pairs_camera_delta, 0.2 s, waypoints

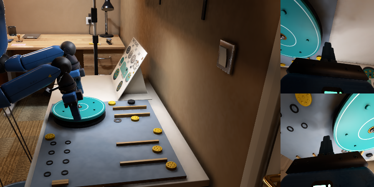R -258 100 1096, 17 90 41, -16 -38 91, 0. L -303 -10 1355, 18 90 41, -15 -39 91, 0. Base. Camera 1388, 4 -92 -39

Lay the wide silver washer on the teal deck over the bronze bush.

R: position x=+7 y=-10 z=+1 rotation rx=-0.1 ry=-2.9 rz=-0.8 grip=+40 | L: position x=+9 y=-9 z=+3 grip=+40 | base forward=+0 left=+0 turn_left=+0.0
